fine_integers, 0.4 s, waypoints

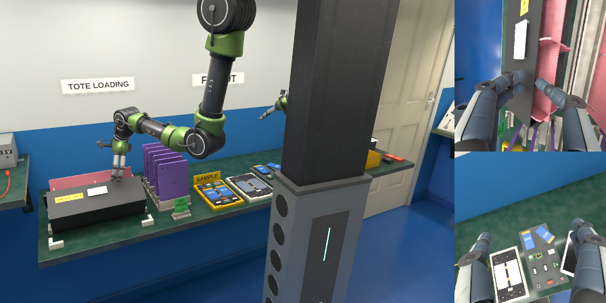R 556 -242 1118, 65 -4 -76, -13 -99 -5, 126, tips 0 -75 146, 12 74 147, -12 74 147. L 413 525 986, -31 25 -92, 95 11 -29, 16, tips 0 17 145, 12 -16 147, -12 -16 147. Base. Camera -760 558 1542, 86 -36 -37, -37 -93 3
55552,-24244,111806,-29313,2160,-10887,12610,0,-7487,14558,1152,7365,14673,-1151,7365,14673,41301,52516,98588,-18675,-20003,411,1619,0,1710,14504,1151,-1612,14671,-1152,-1625,14673,0,0,0

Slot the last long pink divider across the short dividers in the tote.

55599,-24180,111792,-29321,2049,-10828,12610,0,-7483,14560,1152,7360,14675,-1151,7360,14675,40386,52363,97395,-18694,-20003,346,1609,0,1716,14500,1151,-1675,14664,-1151,-1668,14628,-39,-15,-1
